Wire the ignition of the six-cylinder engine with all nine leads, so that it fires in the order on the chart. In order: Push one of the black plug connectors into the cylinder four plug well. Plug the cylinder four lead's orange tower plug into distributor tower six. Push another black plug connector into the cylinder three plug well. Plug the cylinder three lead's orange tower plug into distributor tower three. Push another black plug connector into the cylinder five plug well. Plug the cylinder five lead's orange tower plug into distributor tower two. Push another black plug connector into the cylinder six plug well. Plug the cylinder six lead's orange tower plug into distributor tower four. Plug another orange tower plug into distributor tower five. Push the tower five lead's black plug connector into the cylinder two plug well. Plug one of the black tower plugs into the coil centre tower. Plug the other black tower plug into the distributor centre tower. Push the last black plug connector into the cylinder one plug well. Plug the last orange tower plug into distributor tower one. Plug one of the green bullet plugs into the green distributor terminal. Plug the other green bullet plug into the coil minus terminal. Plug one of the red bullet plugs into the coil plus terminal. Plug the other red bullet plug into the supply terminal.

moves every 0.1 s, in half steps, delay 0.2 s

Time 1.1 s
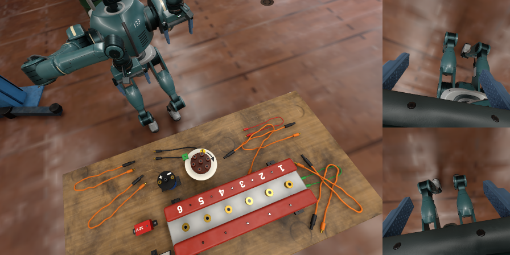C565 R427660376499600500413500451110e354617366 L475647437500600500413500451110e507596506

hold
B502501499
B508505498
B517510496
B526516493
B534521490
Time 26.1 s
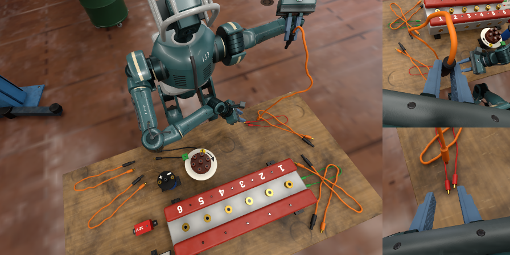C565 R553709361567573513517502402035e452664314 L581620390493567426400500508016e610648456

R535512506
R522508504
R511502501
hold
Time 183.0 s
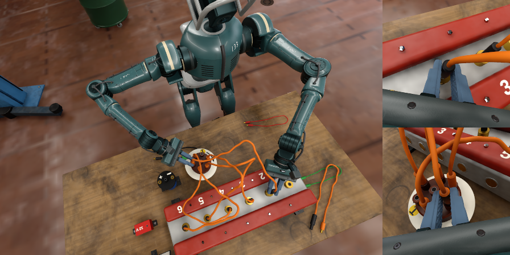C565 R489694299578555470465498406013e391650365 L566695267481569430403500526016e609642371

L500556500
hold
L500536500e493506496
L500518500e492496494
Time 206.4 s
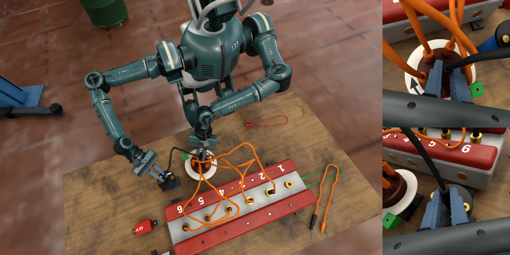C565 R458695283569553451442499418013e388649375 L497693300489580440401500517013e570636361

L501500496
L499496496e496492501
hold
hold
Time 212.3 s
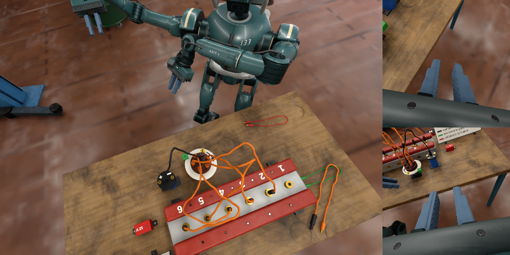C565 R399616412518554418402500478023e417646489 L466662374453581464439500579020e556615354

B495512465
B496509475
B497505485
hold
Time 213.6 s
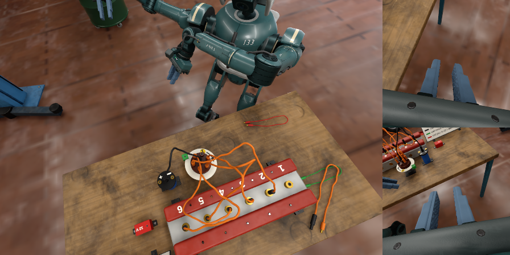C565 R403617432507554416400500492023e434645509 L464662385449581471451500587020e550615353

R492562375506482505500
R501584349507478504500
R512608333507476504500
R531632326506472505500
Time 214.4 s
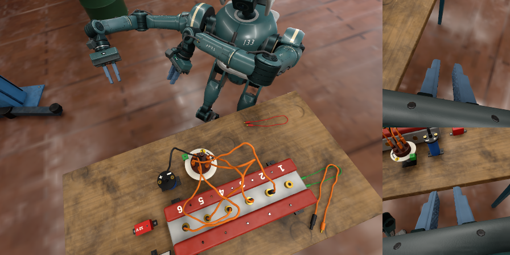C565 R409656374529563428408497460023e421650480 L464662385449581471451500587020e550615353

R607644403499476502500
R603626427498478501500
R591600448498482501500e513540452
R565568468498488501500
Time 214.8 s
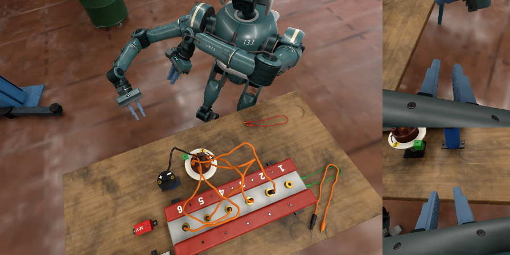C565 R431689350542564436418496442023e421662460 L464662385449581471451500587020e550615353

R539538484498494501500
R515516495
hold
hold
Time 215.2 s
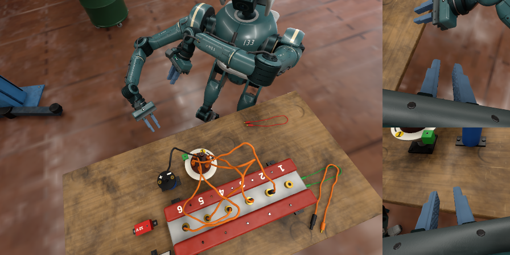C565 R443702344547563438423495436023e423669452 L464662385449581471451500587020e550615353

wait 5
L507498494502498501511
L515496487505494503500
R499500498 L529492472509488508500
L544488458514482512500
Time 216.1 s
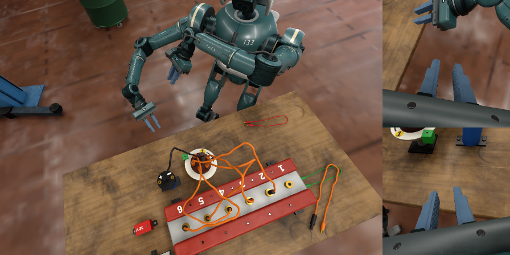C565 R443702344547563438423495436023e423669453 L465662385449581471450499587026e550615353

L555484448519478515500
L560482442519476515500
L562480442520474517500e587506457
L563478439520474517500
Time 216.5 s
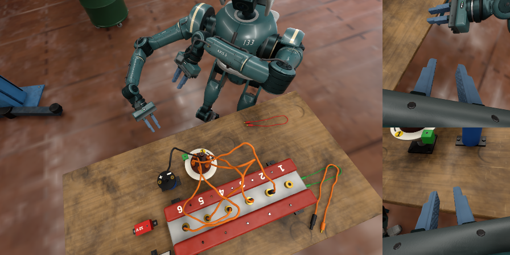C565 R443702344547563438423495436023e423669452 L473659377445579473441486580031e561617344

L563476439522474516500
R500500500 L562480442521474515500
L562484442519474515500
L562486442519476515500
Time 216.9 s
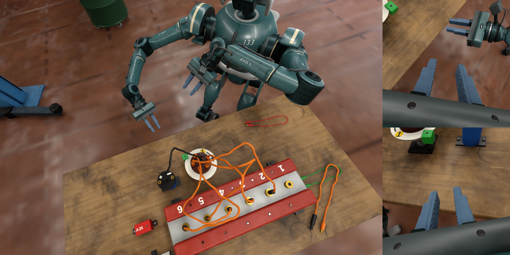C565 R443702344547563438423495436023e423669452 L487654364440576474430467564031e580620335

L563490439520476517500e596528492
L564492437522474516500e598530498
L564496437522474516500e595532505
L563496437520474517500
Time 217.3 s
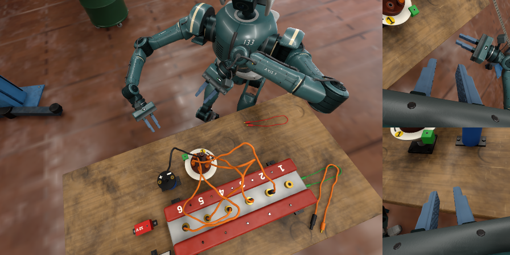C565 R443702344547563438423495436023e423669452 L500651351436572473425450544031e600625332

L563498437520474517500
L564498437520474517500
L564498437520474517500
L565498439520474517500
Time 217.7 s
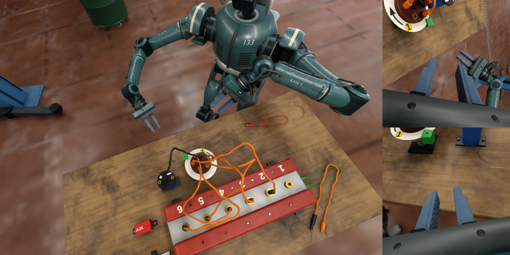C565 R443702344547563438423495436023e423669452 L514650338433568471426436520031e620633334

L563498437519474515500
L563498437519476515500
L564498437522476516500
L566500436522474516500
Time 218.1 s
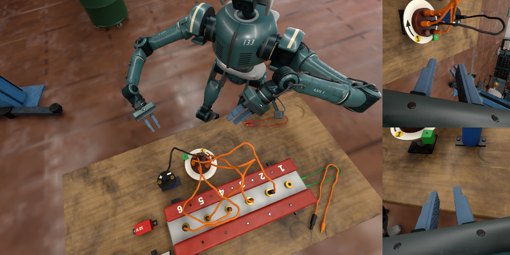C565 R443702344547563438423495436023e423669452 L528650324430564468433426496031e637640340

L566498436520474517500
L564498437520474517500
L564498437520474517500
L566498434520474517500
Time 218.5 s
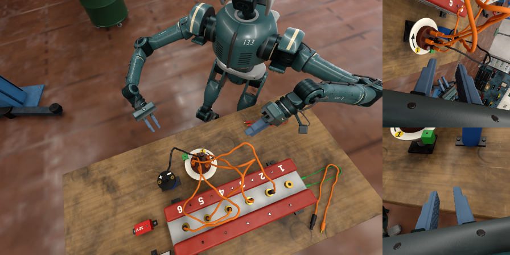C565 R443702344547563438423495436023e423669452 L542650311429561465446420473031e648644349

L566500434520474517500
L566500436520474517500
L565500439520474517500
L565500439520474517500
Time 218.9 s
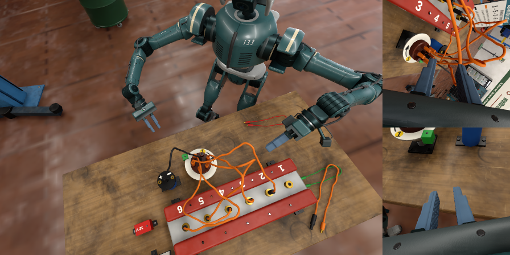C565 R443702344547563438423495436023e423669452 L556650297428557460464420452031e655646355

L564502437522474516500
L566504436522474516500
L564510437519474515500
L561520440519474515500
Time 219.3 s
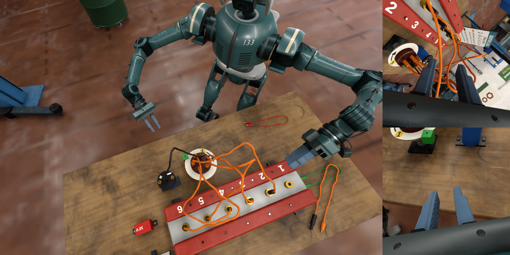C565 R443702344547563438423495436023e423669452 L570650283429555455484426435031e657647358

L560530442520474517500
L559540445520474517500
L555550448520474517500
L552556451520474517500
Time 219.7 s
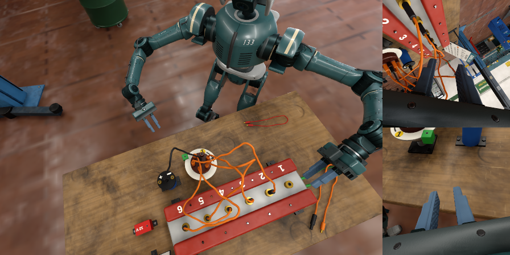C565 R443702344547563438423495436023e423669452 L583654270432553450506436423031e658647359

L549562454520474517500
L546566457519474515500
L544570460521474515500
L543572462522474516500
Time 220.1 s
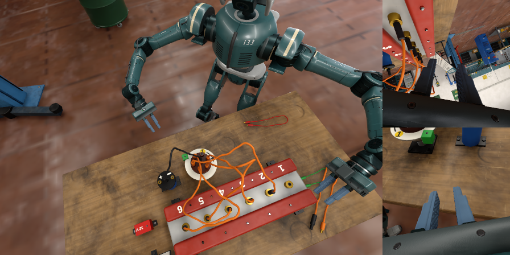C565 R443702344547563438423495436023e423669452 L595665260435553445529450418031e658648359

Re500502500 L539574463520474517500e490504486
L538574466520474517500
L536572466519474515500
L535578471519474515500
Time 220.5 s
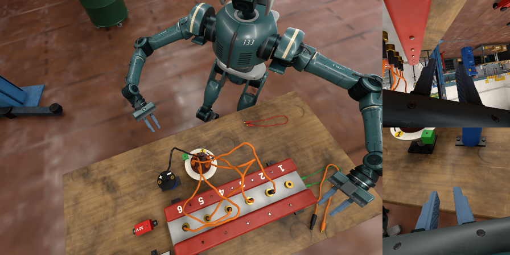C565 R443702344547563438423495436023e423669452 L604681251439554442550468419031e656650356

L531580472520474517500
L530582474519474515500
L525578478516478512500
L520572483512484511500
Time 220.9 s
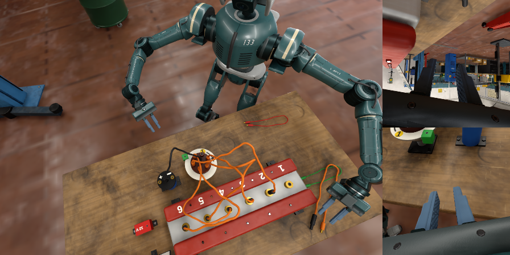C565 R443702344547563438423495436023e423669452 L611697245444555438567487427031e651653352

L512564490508490506500
L505556496
L499540498e487530498
L500526500500500500500
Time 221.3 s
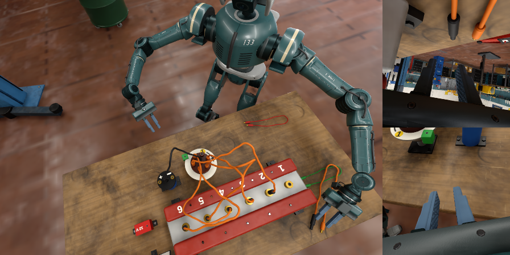C565 R443702344547563438423495436023e423669452 L615713241447557437576499435031e646659347

hold
L500502500
hold
hold
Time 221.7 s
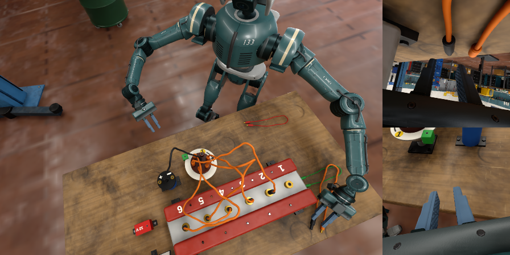C565 R443702344547563438423495436023e423669452 L616719241448558437577500436031e644664347

L500506500500502500500
L499512502
L497522503499504502500
L499526504499506502500e488528502
L501526502e487528500
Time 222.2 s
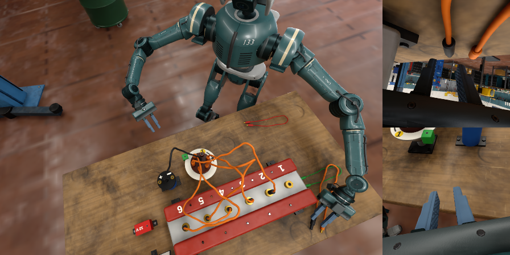C565 R443702344547563438423495436023e423669452 L615720241447557438576500435031e643665346

L501522502e491520498
L500516500e491512498
L500512500e494510500
hold
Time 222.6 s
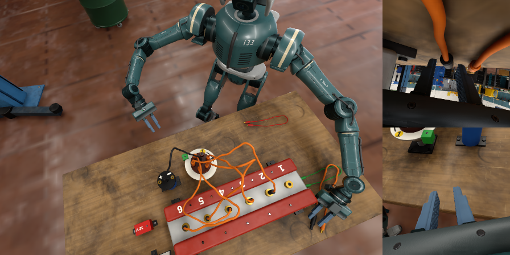C565 R443702344547563438423495436023e423669452 L615725242445556439574500433031e641670346

hold
hold
L498502501500500500469
hold
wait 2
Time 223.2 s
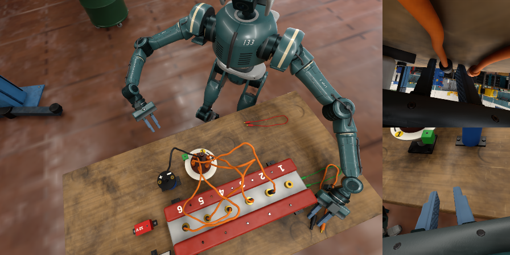C565 R443702344547563438423495436023e423669452 L615727242445556438574500433031e640671346

hold
hold
hold
hold
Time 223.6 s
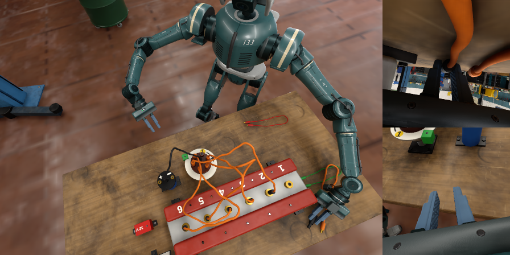C565 R443702344547563438423495436023e423669452 L615727242444556439574500433016e640671346

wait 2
R511500501500500500512 L502492499
R526500503 L502478499
R548500508 L502456499499500498500
R568500511 L503442503499502498500
R587500511 L505434511496508495500
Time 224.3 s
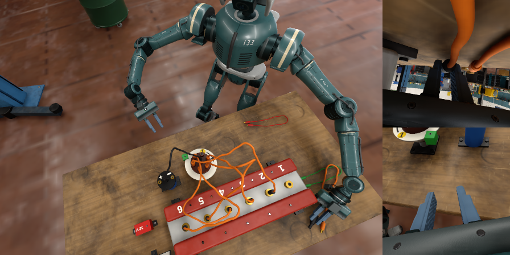C565 R447702344547563438423495436035e423669453 L615724242445557439574500433016e641670346

R600500512501498502500 L506430519493514490500
R602500513e500494492 L509428529487520485500
R600498512e501494483 L513432536486524481500
R602498513 L513432538485526479500
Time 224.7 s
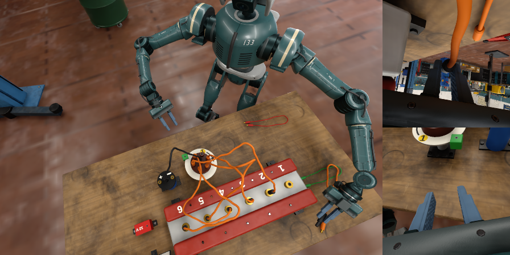C565 R466702347547564439423494436035e423669454 L616709245444558440569493428016e648662350

R604500512 L511434536485528477500
R604500512 L512434538485528477500
R604500512502500499535 L514432540483528480500
R600500514 L514432540483526480500
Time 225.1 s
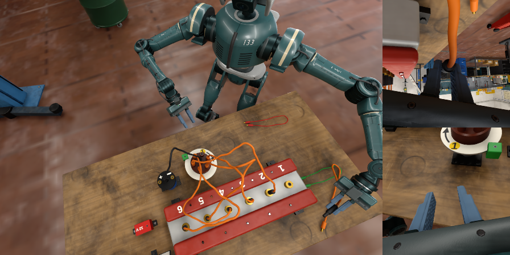C565 R487702349546564439423494436035e424669449 L619695253442560445551474418016e656654356

R600500514 L513434538485526479500
R600500514501500502500 L513434536485526479500
R600500514 L513432538485528477500
R591500512 L514432540485528477500
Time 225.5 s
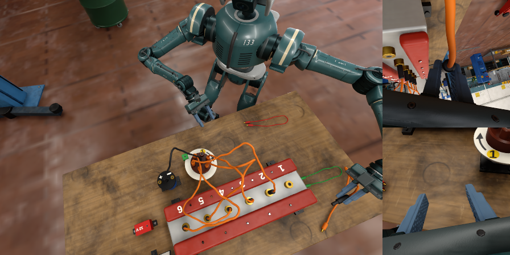C565 R509702352546564439423494436064e429674438 L622681261441563449530458414016e661648363

R578500508 L514432540485528477500
R552502505 L513432538483526480500
R530504503 L513434536483526480500
R513502502 L513432538485526479500
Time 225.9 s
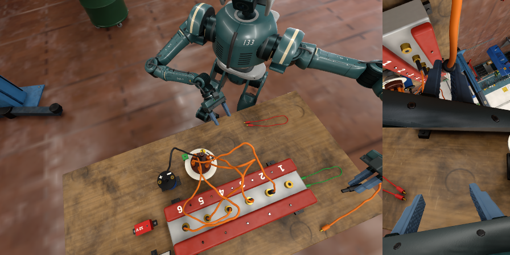C565 R527702354545565439424493436070e438680426 L625666269442567453504445417016e664644368

L513432538485526477500
L513432538485528477500
L513432538485528477500
L515434537485526477500
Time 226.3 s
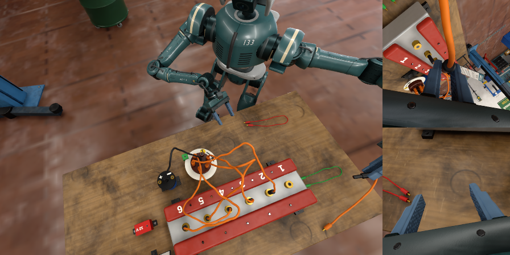C565 R530702354545565439424493436070e440682423 L628651278444570456479437425016e665643370

L513436538483526478500
L511436536483526480500
L507438538485526479500
L494450542485526477500
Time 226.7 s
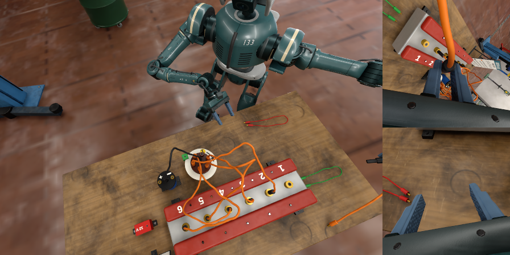C565 R530702354545565439424493436070e440682423 L631637286448574458455434440016e663644368

L478462544485526477500
L461476545485526477500
L449488545485526479500
L443494546485526479500
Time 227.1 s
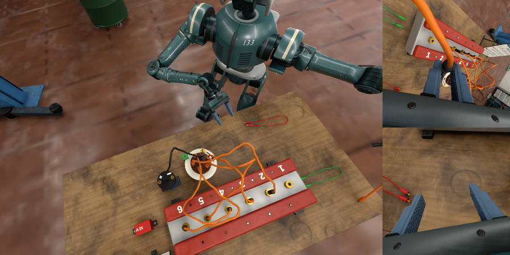C565 R530702354545565439424493436070e440682423 L629627295452577459435437458016e660645362

L442494549486526481500
L442494549485526479500
L444494548485526479500
L443492546485526479500
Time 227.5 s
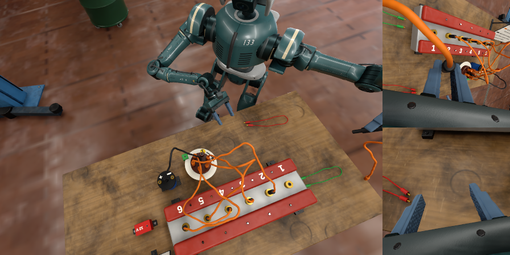C565 R530702354545565439424493436070e440682423 L617626305457580459419445478016e661645363

L445492546486526481500e480500475
Re500498500 L446494543486526481500e490486486
L447494545486524481500e491478492
L447492545486524481500e486478488
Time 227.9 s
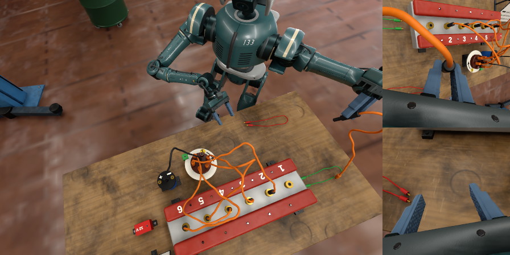C565 R530702354545565439424493436070e440681423 L605624315461582458410457500016e657645358

L444492544485524479500e483472486
L445492546485526479500e484466488
L444490548485526479500e481460487
L442490549485526479500e479458485
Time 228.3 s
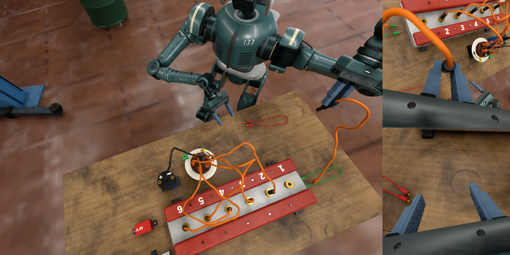C565 R530702354545565439424493436070e440681423 L594623324465583455406472520016e655640356

L441492547483526480500e470456482
L446494543486524481500e470460482
L455494539488520483500e470462484
L467494529490516488500e476470490
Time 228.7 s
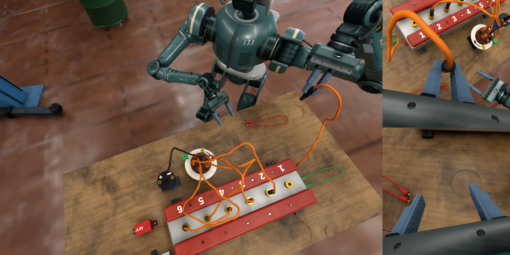C565 R530702354545565439424493436070e440681423 L581621334469582452409490541016e650631353

L478496517494510493500
L490500507499506496500
L497500503499502498500
hold
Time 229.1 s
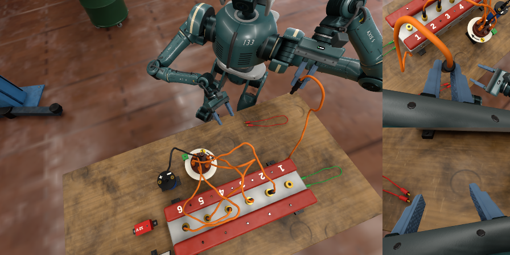C565 R530702354545565439424493436070e440681423 L575621340471582450413499550016e645625350

hold
hold
R506500507500500500465 L492498502500496500500
R513500517 L481496508500492500500
